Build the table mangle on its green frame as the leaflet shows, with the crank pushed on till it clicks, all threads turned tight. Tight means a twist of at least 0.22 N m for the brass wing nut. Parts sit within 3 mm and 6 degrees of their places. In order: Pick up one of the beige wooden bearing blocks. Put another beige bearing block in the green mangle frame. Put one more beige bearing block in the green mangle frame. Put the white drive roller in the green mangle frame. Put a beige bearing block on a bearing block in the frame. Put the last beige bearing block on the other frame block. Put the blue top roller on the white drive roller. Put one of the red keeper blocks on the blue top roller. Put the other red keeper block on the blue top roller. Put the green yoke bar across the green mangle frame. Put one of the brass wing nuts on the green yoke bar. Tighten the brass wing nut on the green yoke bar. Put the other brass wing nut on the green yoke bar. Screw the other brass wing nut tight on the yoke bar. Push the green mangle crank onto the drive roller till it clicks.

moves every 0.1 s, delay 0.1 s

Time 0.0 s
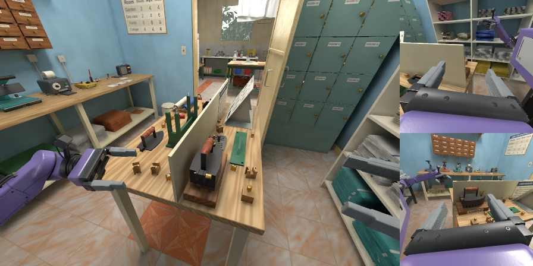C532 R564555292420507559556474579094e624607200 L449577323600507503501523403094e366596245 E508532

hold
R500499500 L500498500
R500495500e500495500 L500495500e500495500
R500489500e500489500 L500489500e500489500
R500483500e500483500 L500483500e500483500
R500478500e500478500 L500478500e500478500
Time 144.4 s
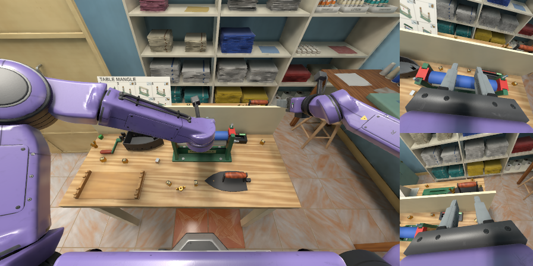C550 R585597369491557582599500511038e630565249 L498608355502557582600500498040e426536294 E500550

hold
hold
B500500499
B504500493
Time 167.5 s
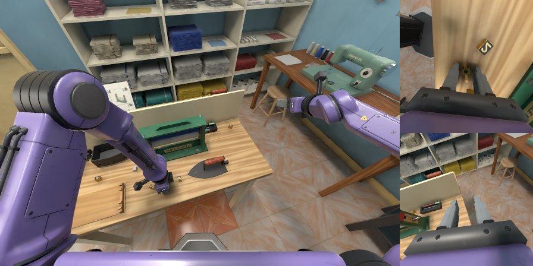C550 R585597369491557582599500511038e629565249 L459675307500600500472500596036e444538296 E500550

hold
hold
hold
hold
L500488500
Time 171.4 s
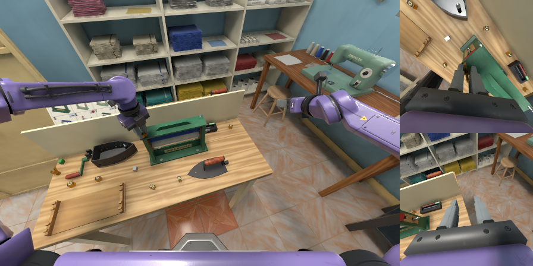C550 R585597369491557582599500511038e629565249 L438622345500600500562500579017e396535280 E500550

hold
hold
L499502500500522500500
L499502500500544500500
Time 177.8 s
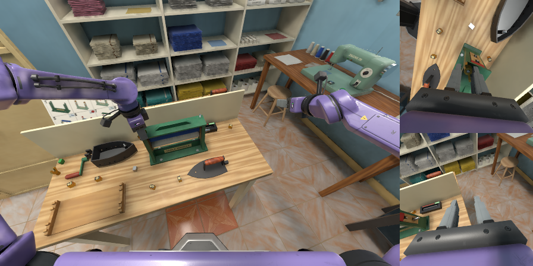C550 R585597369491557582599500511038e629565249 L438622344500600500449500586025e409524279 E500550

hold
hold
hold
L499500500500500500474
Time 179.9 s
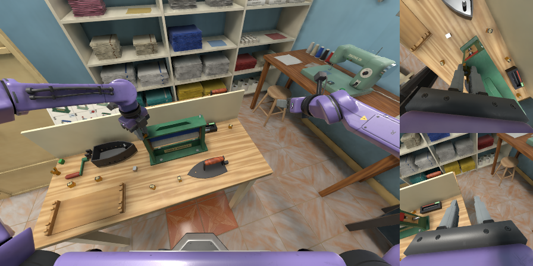C550 R585597369491557582599500511038e629565250 L438623345500600499556500583016e396535280 E500550

L499500501500514500500
L499500502500514500500
L499500502500514500500
L499500502501514500500
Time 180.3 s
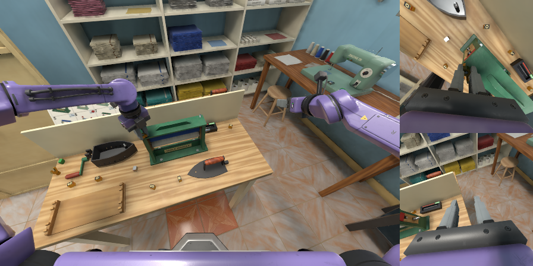C550 R585597369491557582599500511038e629565250 L438623345500600499570501572017e395537281 E500550

L499500501501515500500
L499500501501514500500
L499500501500512500500
L499500501500509500500
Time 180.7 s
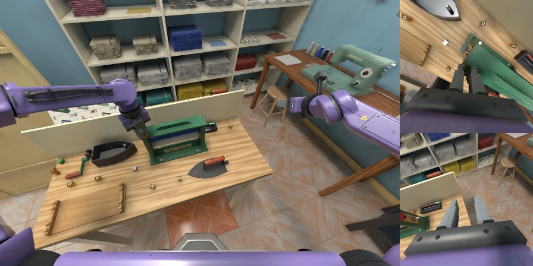C550 R585597369491557582599500511038e629565250 L438623345500600500579500562017e394538280 E500550

L500500500500499500500
hold
hold
hold
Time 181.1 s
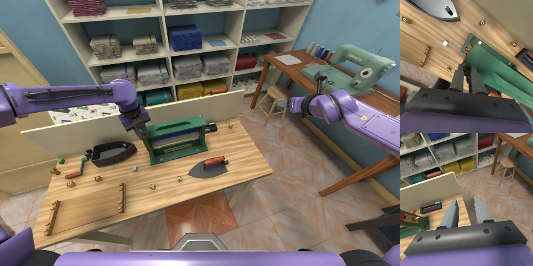C550 R585597369491557582599500511038e629565249 L438623345500600500578500563016e394538280 E500550

hold
L500500500500499500513
hold
hold
L500500500500500500500
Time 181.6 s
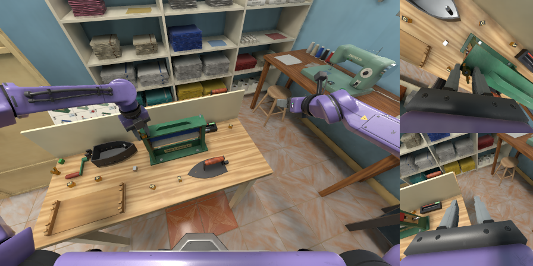C550 R585597369491557582599500511038e629565249 L438623345500600500577500563029e394537280 E500550

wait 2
L500488500
L500474500
L500459500
L500453499
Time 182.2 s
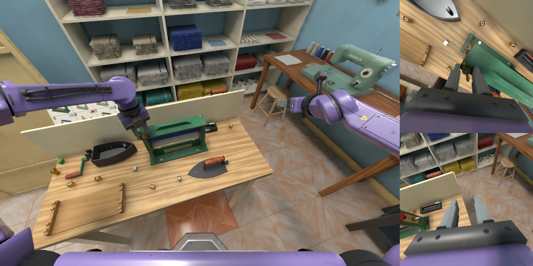C550 R585597368491557582599500511038e629565249 L438616345500600500578500563029e394535278 E500550

L500456499
L500465500
L500480501
L500491501
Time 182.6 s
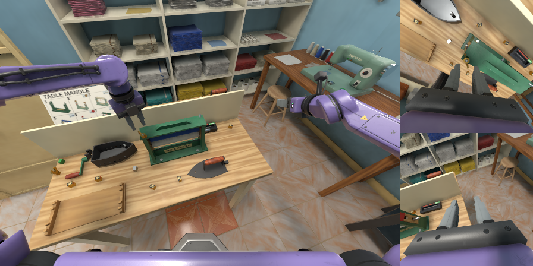C550 R585597369491557582599500511038e629565250 L438603345500600500578500563029e395531275 E500550

hold
hold
hold
hold
hold
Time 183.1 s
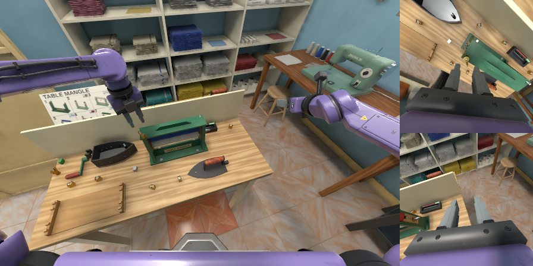C550 R585597369491557582599500511038e629565249 L438603345500600500578500563029e396530275 E500550

hold
L499501500
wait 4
L504500499500498498500
L511501498499493494500
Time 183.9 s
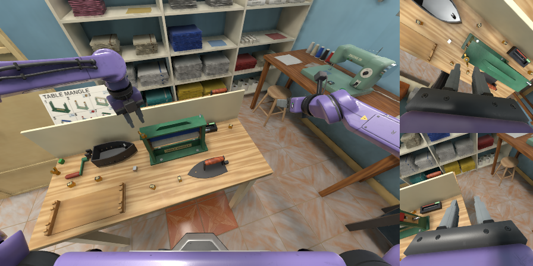C550 R585597369491557582599500511038e629565249 L438603345500600500578500563029e395530275 E500550

L523501496498485487500
L537500495496476480500
L550497495493466472500
L560490497489457466500
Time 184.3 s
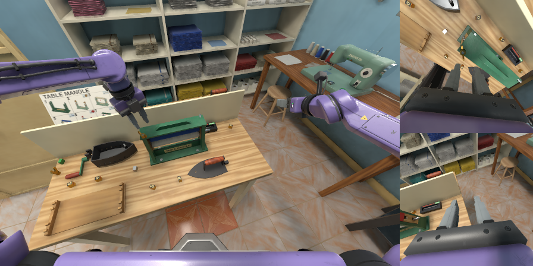C550 R585597369491557582599500511038e629565249 L446603344517599498563491577029e394531275 E500550

L566481501483447460500
L567469508475440456500
L563459517466434451500
L553450527457430448500
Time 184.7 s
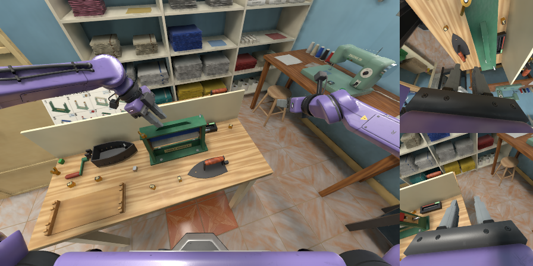C550 R585597369491557582599500511038e629565249 L471595345565576505491501600029e391534274 E500550

L537447537449427445500
L518449546441427443500
L497458551436429441500
L479472553432432440500
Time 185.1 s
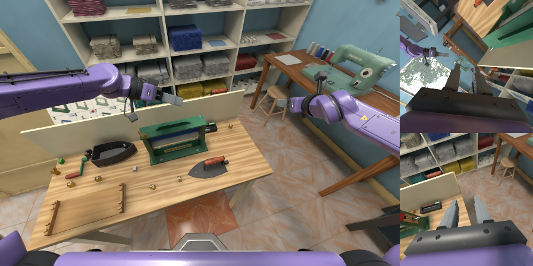C550 R585597369491557582599500511038e629565249 L481579357585541532448567552030e387537272 E500550

L464490549431435440500
L455507541432439441500
L452523529436442444500
L453534517440447449500e488514495
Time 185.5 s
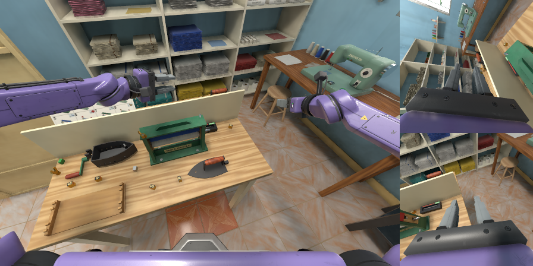C550 R585597368491557582599500511038e629565249 L468577374565528571518585450029e383541270 E500550

L457540505446452455500e491510495
L464540496453457461500e494505495
L472537490460463469500e494506496
L480532488468471476500e495505497
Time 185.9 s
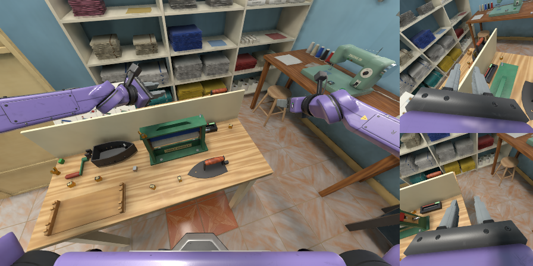C550 R585597369491557582599500511038e629565249 L455591375543547577578524442029e380544269 E500550

L486523489477480484500e497503498
L492514492487488490500e499501499
L496507496494494496500e500500500
hold
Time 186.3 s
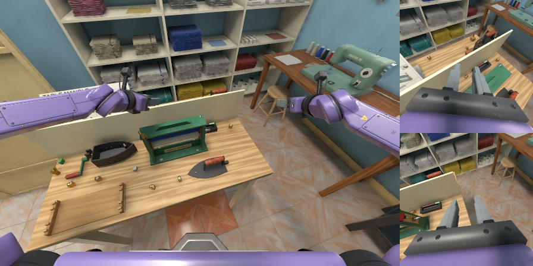C550 R585597369491557582599500511038e629565249 L451597372536557574590500456029e379545268 E500550

hold
hold
B501500503
B506500514
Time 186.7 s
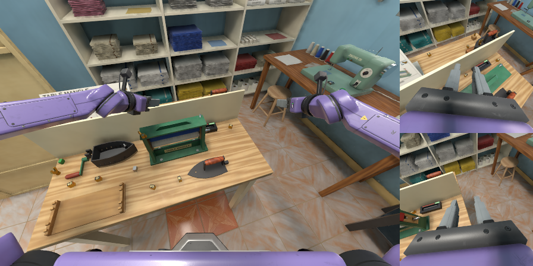C550 R585597369491557582599500511038e629565250 L451597372536557574590500456029e379545268 E500550

B513500532
R498501503 L498501502 B520501549
R496501505 B523501556
R496501504 L496502503 B522501551
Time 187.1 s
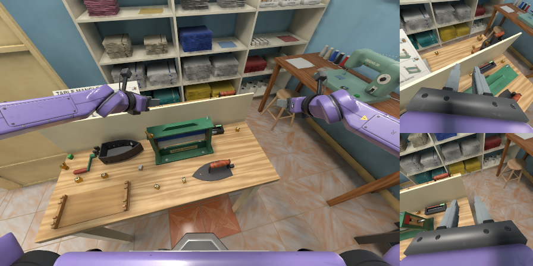C550 R585597369491557582599500511038e629564250 L451597372536557574590500456029e379545268 E500550

B515501535
R502498496 L501497496 B507500516
R504497493 L504496494 B505500494
R505498494 B510500476
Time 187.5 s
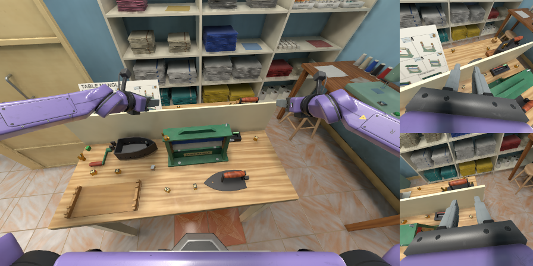C550 R585597368491557581599499511038e630564248 L451598371536557573590500456029e380545268 E500550

L504500501 B518499460
R502504505 B525499448
L502504507 B531498438
R502502502 B535498431
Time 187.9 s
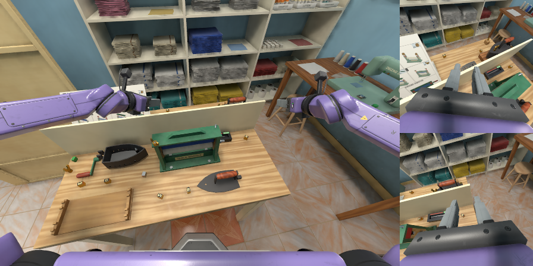C550 R586597368491557582599500511038e631565248 L451597372536557574590500456029e381545273 E500550

L503499499 B536498426
R503499497 B536498427
B534498429
B531498437
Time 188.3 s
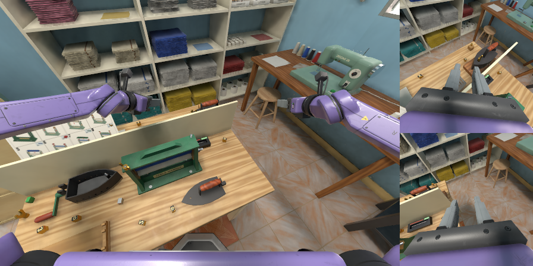C550 R586597368491557582599500511038e630565247 L452597372536557574590500456029e381545274 E500550

B526499448
R499499499 B520499462
L498498497 B512499476
R498498498
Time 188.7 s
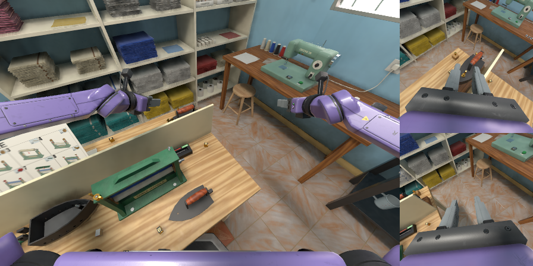C550 R586597368491557582599500511038e629565248 L452597372536558573590500456029e380545269 E500550

R497498498 L497498496
hold
hold
hold
